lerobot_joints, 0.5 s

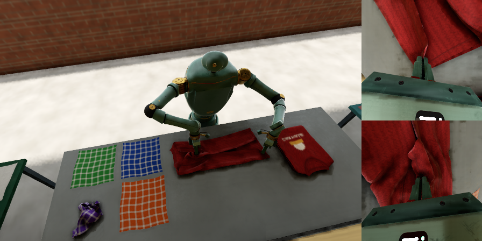R joints 112 50 -113 122 -141 80 -31, 525 -209 848, 41 0 -91, 91 -2 41, 4. L joints 70 50 -58 93 98 -86 -74, 606 254 828, 30 -29 -91, -64 65 -42, 4. Torso joints 223. Base. Camera 1097 -378 1955, -62 8 -78, 18 98 -4
{"right_j1.pos": 112.1, "right_j2.pos": 49.5, "right_j3.pos": -112.8, "right_j4.pos": 121.8, "right_j5.pos": -141.4, "right_j6.pos": 79.5, "right_j7.pos": -31.4, "right_grip.pos": 4, "left_j1.pos": 70.4, "left_j2.pos": 49.7, "left_j3.pos": -57.6, "left_j4.pos": 93.4, "left_j5.pos": 98.3, "left_j6.pos": -86.2, "left_j7.pos": -74.1, "left_grip.pos": 3, "t1.pos": 222.5, "forward.pos": 0.0, "left.pos": 0.0, "turn_left.pos": 0.0}

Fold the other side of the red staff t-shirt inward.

{"right_j1.pos": 111.8, "right_j2.pos": 52.4, "right_j3.pos": -114.2, "right_j4.pos": 127.9, "right_j5.pos": -147.0, "right_j6.pos": 81.0, "right_j7.pos": -27.7, "right_grip.pos": 5, "left_j1.pos": 70.4, "left_j2.pos": 49.7, "left_j3.pos": -57.6, "left_j4.pos": 93.4, "left_j5.pos": 98.3, "left_j6.pos": -86.2, "left_j7.pos": -74.2, "left_grip.pos": 5, "t1.pos": 222.5, "forward.pos": -0.2, "left.pos": -0.1, "turn_left.pos": 0.0}
